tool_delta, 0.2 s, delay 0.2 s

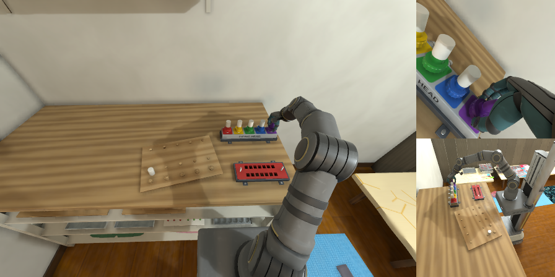R 322 518 585, 0 100 -2, -7 2 100, 27, tips 11 18 104, 20 58 105, 5 57 105. Base. Camera 583, 0 72 70, 100 0 0

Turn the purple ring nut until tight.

R501499501499501612485t504519496i499491498m500490496 B500500500
